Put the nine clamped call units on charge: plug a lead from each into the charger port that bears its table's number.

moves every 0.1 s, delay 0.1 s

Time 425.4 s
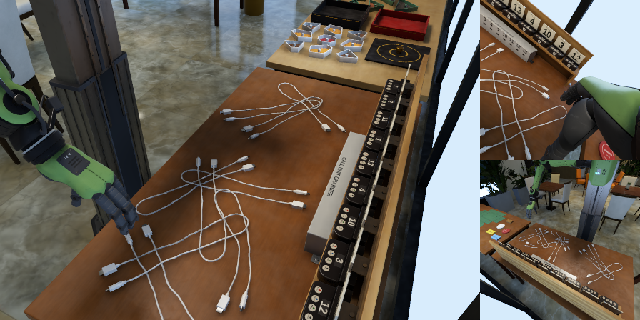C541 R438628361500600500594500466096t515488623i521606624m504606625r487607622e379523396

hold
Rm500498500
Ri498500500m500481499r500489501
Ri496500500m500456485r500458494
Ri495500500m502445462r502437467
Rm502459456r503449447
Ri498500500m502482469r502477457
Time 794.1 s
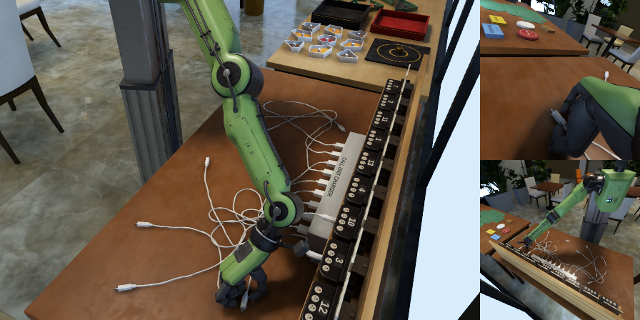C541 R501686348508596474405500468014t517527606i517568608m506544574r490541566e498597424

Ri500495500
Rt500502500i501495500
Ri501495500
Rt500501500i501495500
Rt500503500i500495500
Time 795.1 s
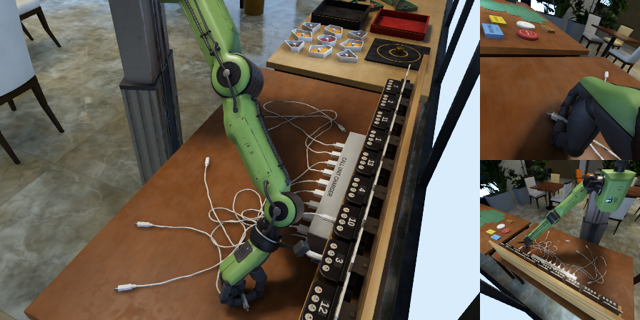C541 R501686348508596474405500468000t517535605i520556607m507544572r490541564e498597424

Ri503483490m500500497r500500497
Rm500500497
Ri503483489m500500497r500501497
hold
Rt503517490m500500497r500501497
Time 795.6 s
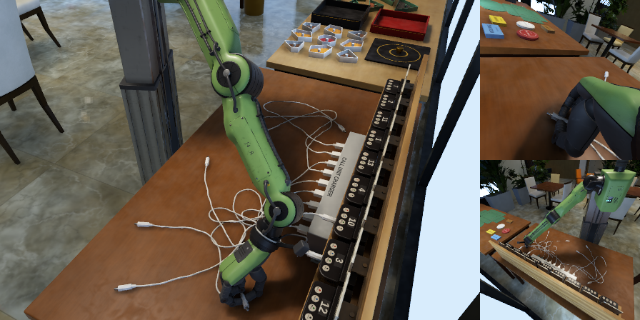C541 R501686348508596474405500468000t517535605i519556608m507544568r490541560e498597424

hold
Rm500500497r500501498
hold
hold
R500493500502502501500
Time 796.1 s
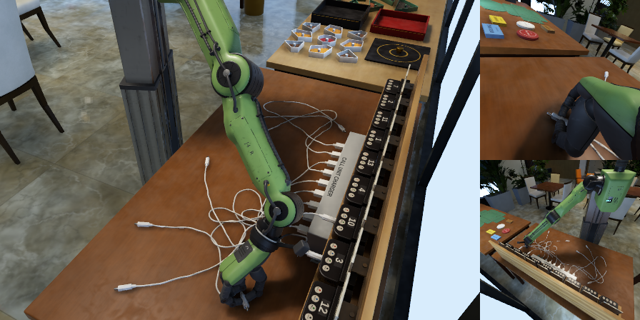C541 R501686348508596474405500468000t517536606i519556608m507544563r490543556e498597424

R501484500504504502500
R501474499505508503500
R500467500505511504500
R501459500505514503500
R501454499505516500500
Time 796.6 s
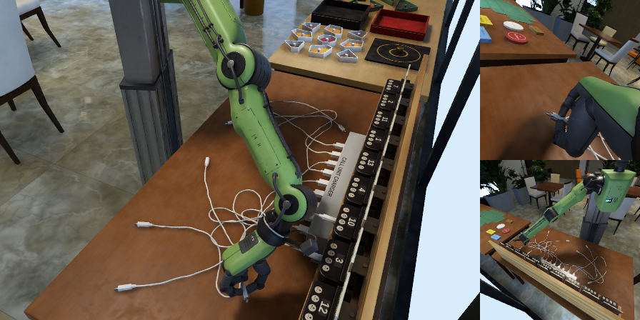C541 R501674348501598481402497481000t517536606i519556608m507544563r490543556e501591421

R500451497505517498500
R499450496504516497500
R499455497504514497500
R499463498503511497500
R499478499502507498500
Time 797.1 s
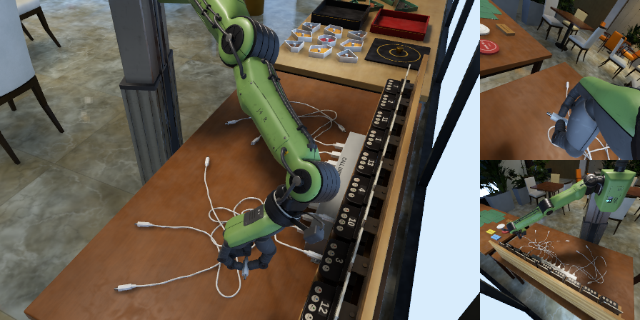C541 R501652346500599488400501506000t517536606i519556608m507544563r490543556e503575414

hold
hold
R500500500
B499500501
B492500505
B480500512
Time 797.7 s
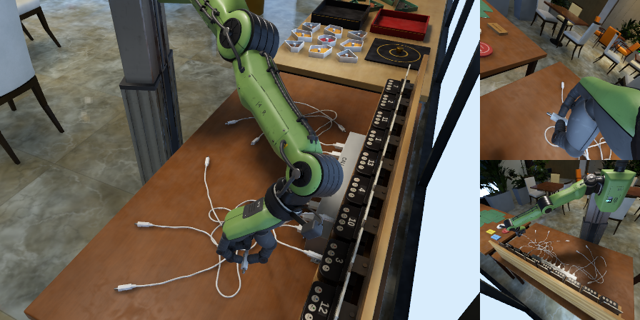C541 R501647346501599489401503513000t517536606i519556608m507544563r490543556e502572413

B466499520
B453499527
R498498501 B444498532
B439498535
B438498536
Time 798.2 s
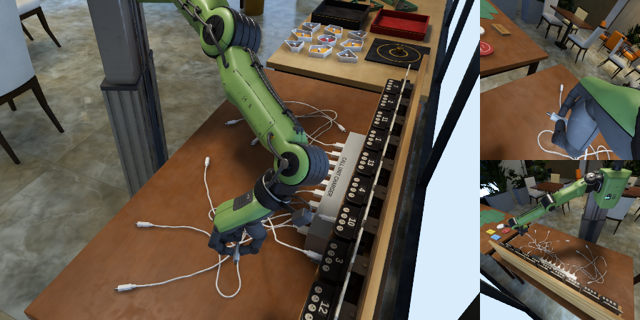C541 R497646351502599489400503505000t517536606i519556608m507544563r490543556e492572418

B440498534
B446498531
B456499525
R501501500 B469499517
R501501499 B483500509
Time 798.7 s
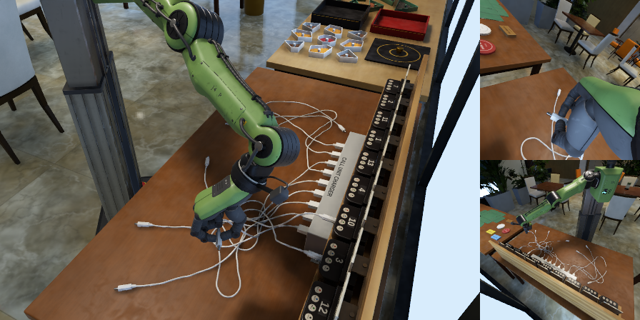C541 R488646358504599490400503493000t517536606i519556608m507544563r490543556e476572424

Rt504516491i504483488m500501499 B497500508
B507500520
R503500502 B514500539
R504500503 B518501555
B519501560
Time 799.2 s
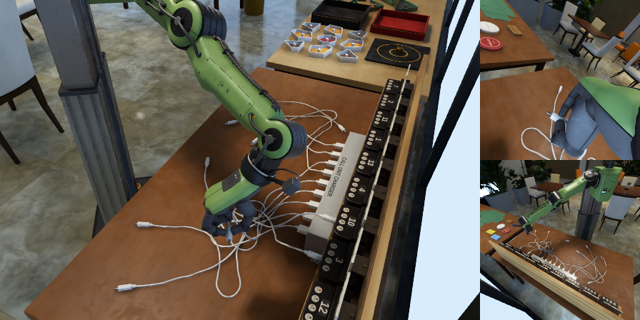C541 R497647363504599490401503486000t518535606i519555608m507545562r490543556e481571429

R502500502 B518501556
B514501542
B508500524
R497499498
R496499497
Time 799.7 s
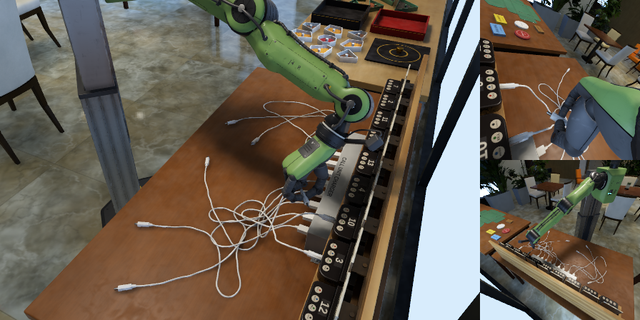C541 R532647385505599490405502470000t518535606i519555608m507545562r490543556e505572446

hold
hold
hold
hold
hold
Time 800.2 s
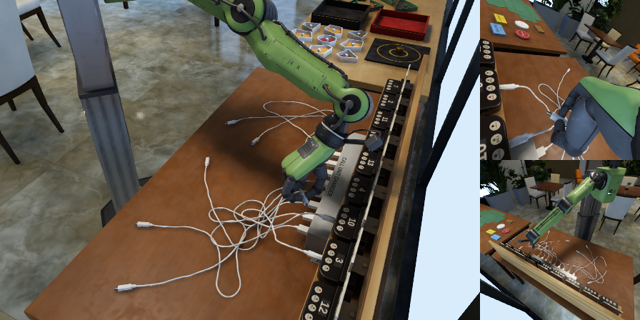C541 R532647384506599491405503470000t518536606i519555608m507545562r490543556e505572446

R500500502
R507500515502499502500
R515500530504497504500
R521500542506496506500
R523500547506495506500
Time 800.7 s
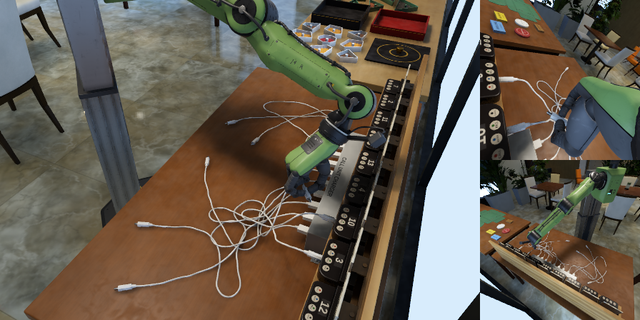C541 R535647390503600494405501468000t518536606i519555608m507545562r490543556e506573448

R523501548505494506500
R522500548505493505500
R522501549504491504500
R522501550504490502500
R523502549504491500500
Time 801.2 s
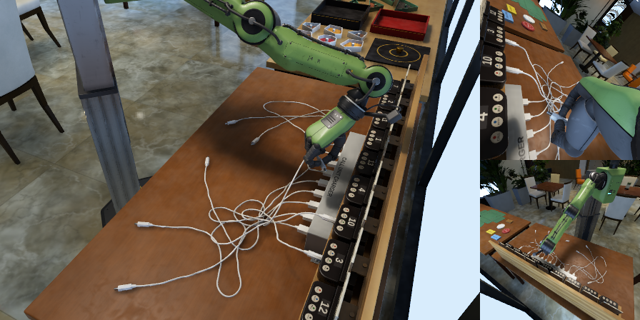C541 R547647415494600502410495457000t518535606i519555608m507545562r490543556e509582458

R524503547505492498500
R525503547505491496500
R525504546505490495500
R523505541503489493500
R520506534500488491500
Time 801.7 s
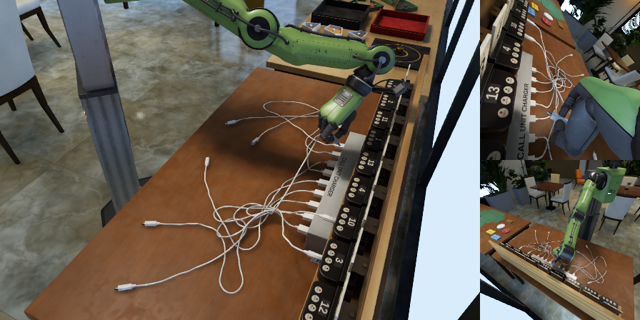C541 R558648438496600508418502443000t518535606i519555608m507545562r490543556e511589469

R513505523497488490500
R507504514496488490500
R504502512496488490500
R503500517498488490500
R507498531501490492500
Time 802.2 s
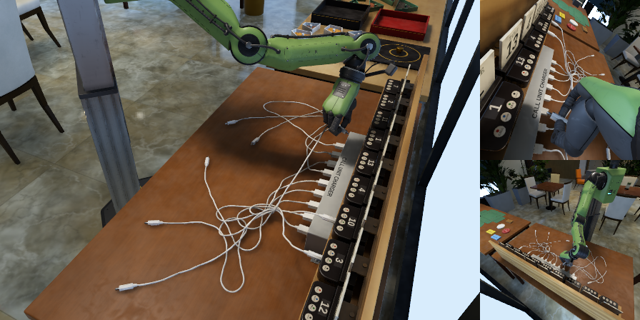C541 R566651451510599506433511427000t518535606i519555608m507545562r490543556e503601472

R512498543505491493500
R517499545506491492500
R520502538506491490500
R522507524505492489500
R524511511503493488500
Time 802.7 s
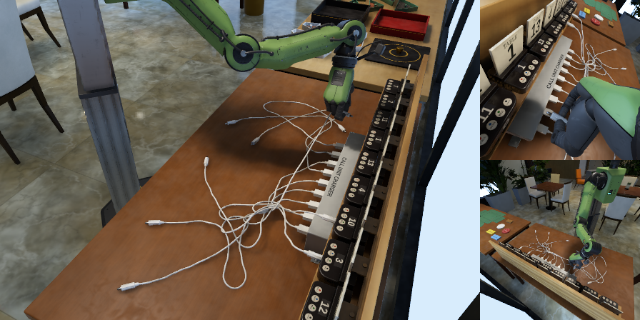C541 R573650471526595515452526416000t518535606i519555608m507545562r490543556e500607478

R523512501502495491500
R519510496
R511505496501499498500
Rt502516491i504483487
hold
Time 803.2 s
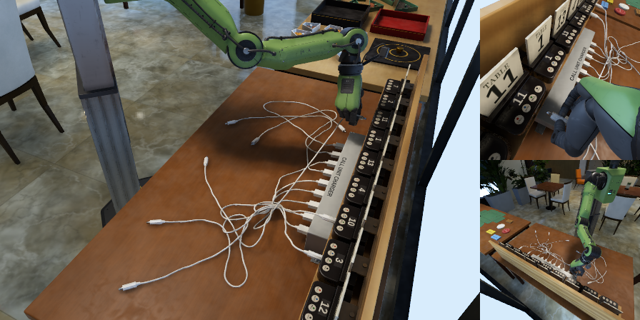C541 R584655473536591520462534414000t518535606i519555608m507545562r490543556e502606480

hold
hold
hold
hold
R504500499
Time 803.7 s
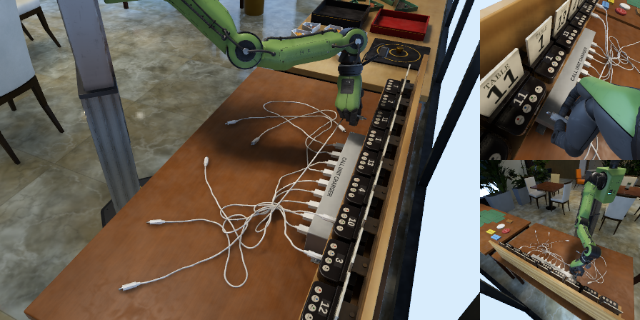C541 R583655472536591520462534414000t518535606i519555608m507545562r490543556e502606480

R508499498501500500500
R509499498
R507500498
R505500498501500499500
R505499498
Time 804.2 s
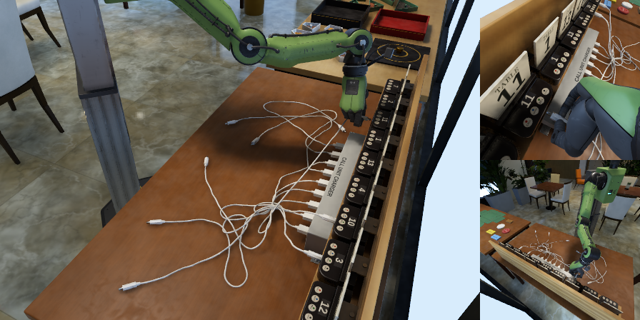C541 R587655471536591521462535414000t518535606i519555608m507545562r490543556e504604481

R504499498
R504499498
hold
R503499499
hold
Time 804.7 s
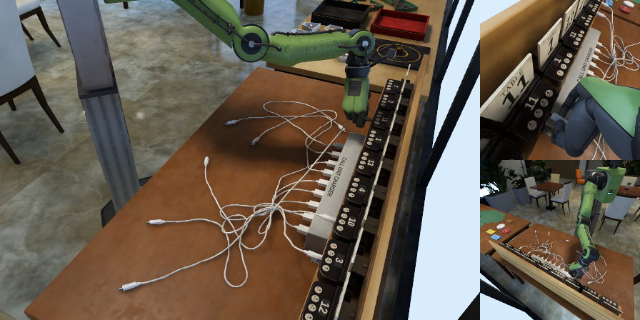C541 R588655471537590522463536415000t518535606i519555608m507545562r490543556e506602481

hold
hold
R504499499
R506499499
R507499499501500500500
R508499499
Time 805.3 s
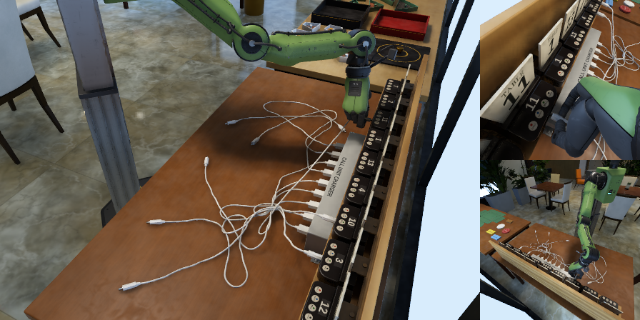C541 R588655471537590522463536415000t517536606i519556608m507545562r490543556e506601481

R509499498501500499500
R510499498
hold
hold
Rt504516490i504483488
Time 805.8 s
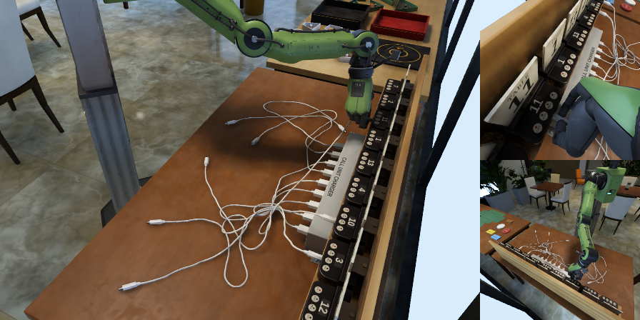C541 R590655470537590523462537415000t516536605i519556608m507545562r490543556e508599482

hold
Rt503513493i503487491
R504499501t501504498i501495498
R503499501t500499500i500500501
Rt500497501i500501500
Rt500496501i500502500
